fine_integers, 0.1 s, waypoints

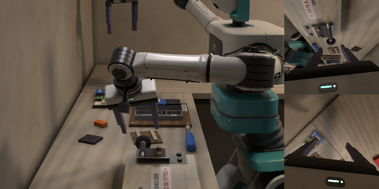R 450 -519 268, 0 0 -100, -78 -63 0, 128. L 413 305 119, -18 -55 -81, 98 -8 -17, 80. Base. Camera 471 1493 560, -5 -96 -28, -100 5 0
44955,-51939,26786,28311,-13590,-76,12800,41329,30548,11882,19728,19148,-7804,7977,0,0,0

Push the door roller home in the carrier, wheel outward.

44937,-51968,26805,28352,-13607,45,12800,40817,27116,17929,22134,20682,-2806,11777,-2,5,1
